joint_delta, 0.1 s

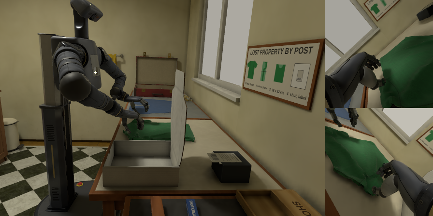R joints 60 62 -115 139 -18 -53 86, 354 -124 66, 24 15 -96, 81 52 29, 42, tips 15 18 124, 21 75 125, 4 75 125, -12 76 122, -28 78 109. L joints 29 61 -93 140 -42 -77 94, 369 165 88, 51 -5 -86, -85 13 -51, 42, tips 15 -19 124, 21 -75 125, 4 -75 125, -12 -76 122, -28 -78 110. Torso joints 689. Base. Camera 495 -1186 442, 0 97 -23, 100 1 5

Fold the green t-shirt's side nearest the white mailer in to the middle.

R564514485480587591435500t499500500i500500500m500500500r500500500l500500500 L551494527488596551455500t500500500i500500500m500500500r500500500l500500500 B500500500
